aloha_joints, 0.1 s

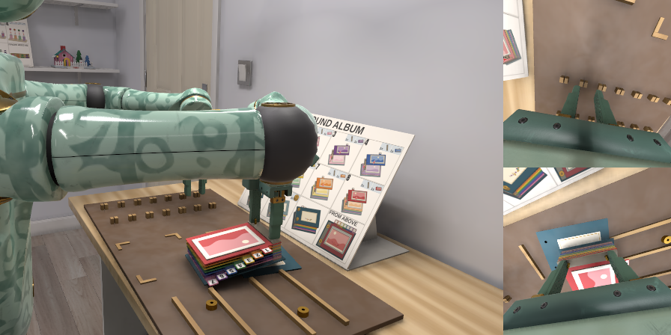R joints 106 26 -93 89 -121 106 36, 557 -113 88, 0 0 -100, -12 -99 0, 74. L joints 97 39 -85 94 -132 112 -73, 555 194 67, 1 0 -100, -100 3 -1, 28. Torso joints 219. Camera 111 -741 401, 53 81 -25, 84 -54 5
[1.694, 0.675, -1.477, 1.645, -2.298, 1.946, -1.270, 0.25, 1.849, 0.462, -1.631, 1.548, -2.117, 1.848, 0.621, 0.67, 0.219]

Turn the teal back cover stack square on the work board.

[1.694, 0.675, -1.477, 1.647, -2.298, 1.946, -1.269, 0.25, 1.855, 0.425, -1.643, 1.466, -2.058, 1.893, 0.524, 0.58, 0.219]
